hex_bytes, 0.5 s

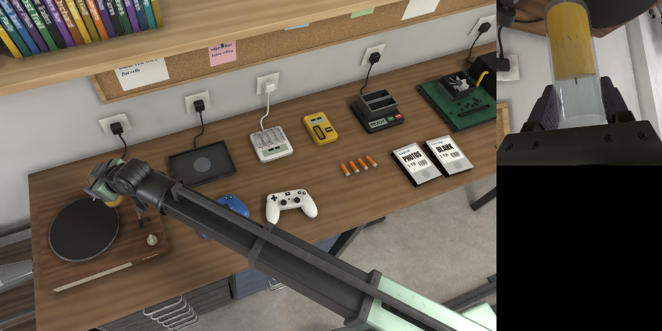R -375 779 422, -71 64 29, -37 0 -93, 55. Base. Camera 1018, 1 85 52, 100 -2 0

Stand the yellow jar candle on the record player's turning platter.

80080080080080080087C7FE91E7FF
